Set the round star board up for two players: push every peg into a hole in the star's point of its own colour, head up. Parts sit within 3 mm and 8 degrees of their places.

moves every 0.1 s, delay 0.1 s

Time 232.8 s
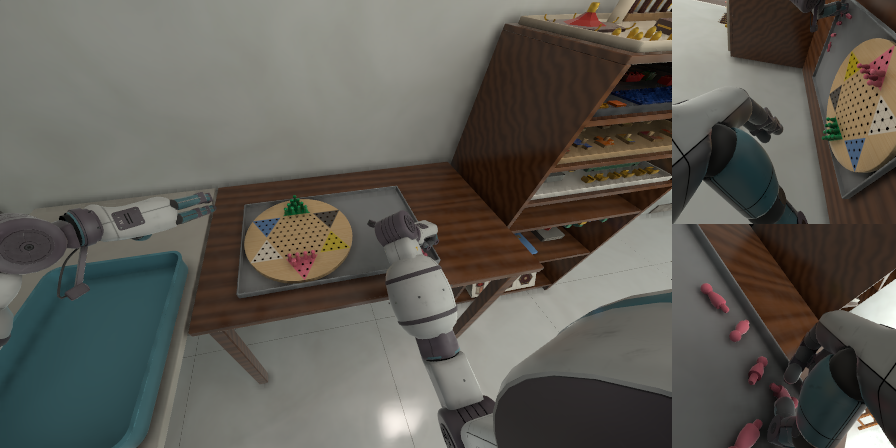C547 R573669377528596495576481562009t525538633i526579636m508555593e567659258 L407608356490566574408521469119t521514652i530370654m506370654e352598205

R500503500
hold
R500501500
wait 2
Rt500502501i501496500
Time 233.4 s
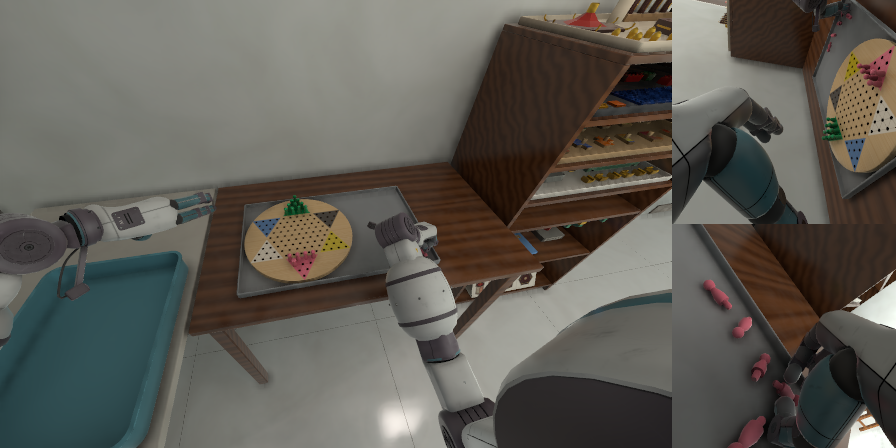C547 R573670377528596496576481562009t524538633i526579636m508555593e567659257 L407608356490566574408521469119t521514652i530370654m506370654e352598206

R501501501t500504501i501495500
Ri501495500
Rt500503500i500495500
Rt500502500i500495500
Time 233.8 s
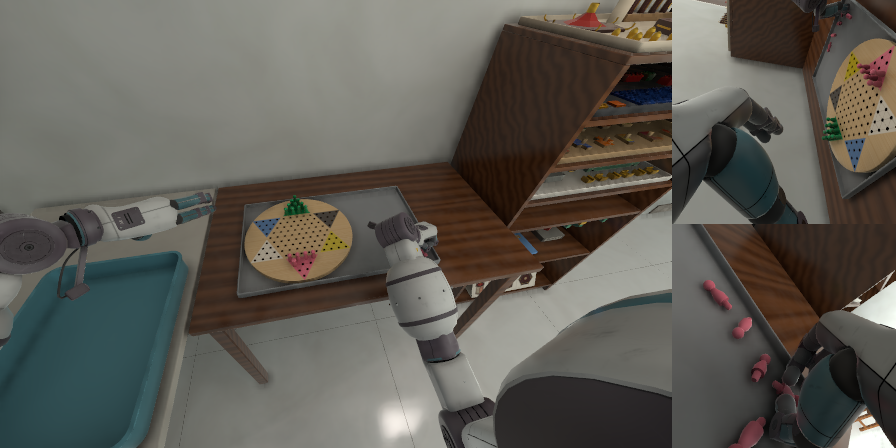C547 R573670377528596496576481562003t524541633i527574636m508555593e567659257 L407608356490566574408521469119t521514652i530370654m506370654e352598206

Rt500503500i500498500
Rt500500499i500498498
Rt501504497i501494496m500500497
Rt501507496i502491495m500499496
